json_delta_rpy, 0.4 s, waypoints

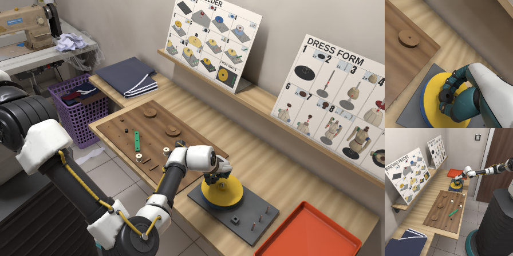R 414 -462 86, 0 -1 -100, 98 -18 0, 22, tips 15 28 124, 24 66 125, 6 65 125, -10 42 56, -22 41 51. Base. Camera -245 -697 919, 67 34 -66, 51 -86 8

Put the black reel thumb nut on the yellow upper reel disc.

{"arm": {"position": {"x": 2.4, "y": -7.9, "z": 2.0}, "rotation": {"roll": 0.4, "pitch": -0.1, "yaw": 0.0}, "grip": 0.08, "thumb": {"thumb_x": 4.1, "thumb_y": 32.9, "thumb_z": -13.7}, "index": {"index_x": -2.8, "index_y": -18.7, "index_z": -6.8}, "middle": {"middle_x": -0.5, "middle_y": -16.9, "middle_z": -8.0}, "ring": {"ring_x": -0.1, "ring_y": 0.2, "ring_z": -0.2}, "little": {"little_x": 0.4, "little_y": 0.0, "little_z": 0.0}}, "base": {"forward": -0.1, "left": -0.1, "turn_left": 0.0}}
